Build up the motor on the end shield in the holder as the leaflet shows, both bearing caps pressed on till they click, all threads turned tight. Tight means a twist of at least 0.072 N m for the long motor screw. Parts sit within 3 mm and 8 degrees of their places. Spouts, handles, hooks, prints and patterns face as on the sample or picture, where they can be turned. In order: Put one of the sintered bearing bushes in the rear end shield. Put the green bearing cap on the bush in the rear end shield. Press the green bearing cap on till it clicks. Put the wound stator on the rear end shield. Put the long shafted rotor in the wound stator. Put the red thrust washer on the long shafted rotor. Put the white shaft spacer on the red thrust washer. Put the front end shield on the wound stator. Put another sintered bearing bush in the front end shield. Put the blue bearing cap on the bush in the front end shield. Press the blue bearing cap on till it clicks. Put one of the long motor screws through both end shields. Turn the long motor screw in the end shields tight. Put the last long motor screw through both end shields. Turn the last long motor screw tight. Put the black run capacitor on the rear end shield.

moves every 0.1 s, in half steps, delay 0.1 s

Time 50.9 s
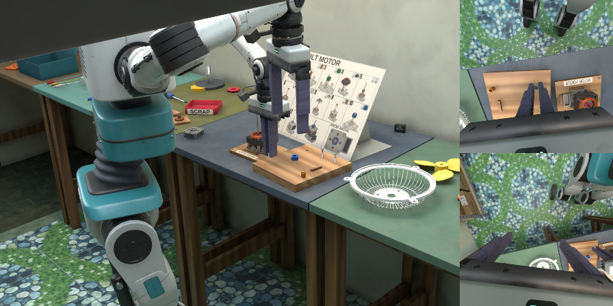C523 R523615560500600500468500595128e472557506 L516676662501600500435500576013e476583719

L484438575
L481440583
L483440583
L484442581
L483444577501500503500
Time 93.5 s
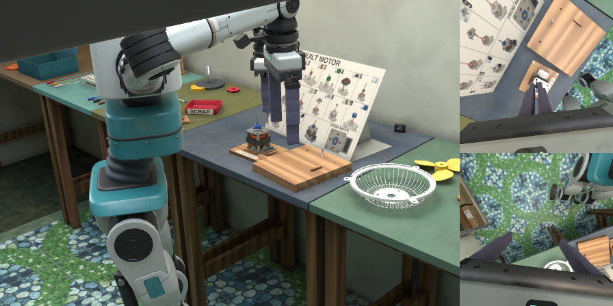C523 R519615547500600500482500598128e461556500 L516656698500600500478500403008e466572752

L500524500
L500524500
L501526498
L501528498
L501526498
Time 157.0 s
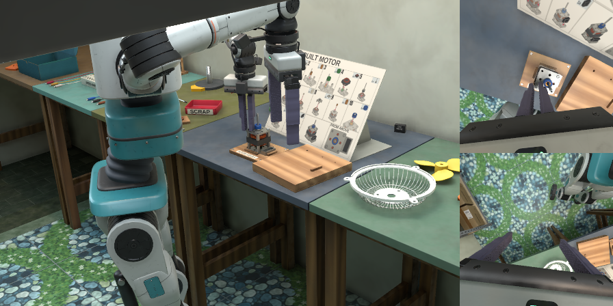C523 R519615547500600500482500598128e461556500 L500671700500600500596500473013e459579757

L500500500500398500500
L500500500500438500500
L500500500500478500500
hold
hold
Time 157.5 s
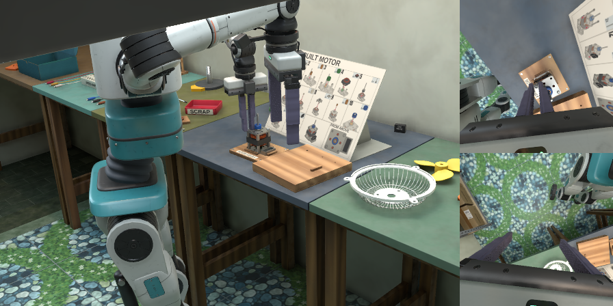C523 R519615547500600500482500598128e461557500 L500671700500600500595500532013e459580757

L500500500500502500487
hold
hold
hold
L500500500500508500500
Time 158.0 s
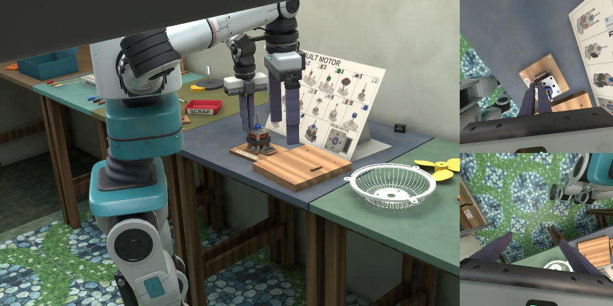C523 R519615547500600500482500598128e461556500 L500671700500600500595500532008e459580757

L500500500500546500500e503492497
L500500500500586500500
L500500500500604500500
L500500500500608500500e503494497
L500500500500610500500
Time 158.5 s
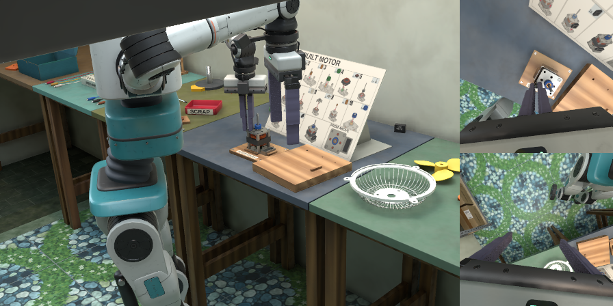C523 R519615547500600500482500598128e461557500 L500671700500600500595500467008e459579757

L500500500500610500500
L500500500500610500500e503496497
L500500500500608500500
L500500500500608500500
L501500498500610500500e503494497
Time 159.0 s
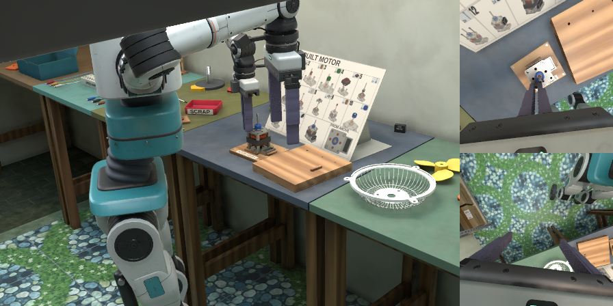C523 R519615547500600500482500598128e461556500 L500671700500600500519500402008e459577757

L501500498500610500500
L501500498500608500500
L502500501500608500500
L502500501500610500500e503492497
L500500500500610500500
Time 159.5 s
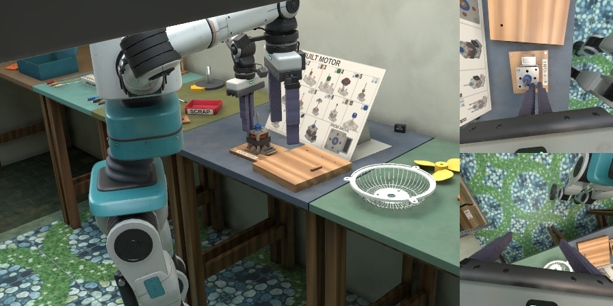C523 R519615547500600500482500598128e461557500 L500671700500600500425500434008e459577756

L500500500500608500500
L500500500500608500500
L500500500500610500500e503494497
L500500500500610500500
L500500500500608500500
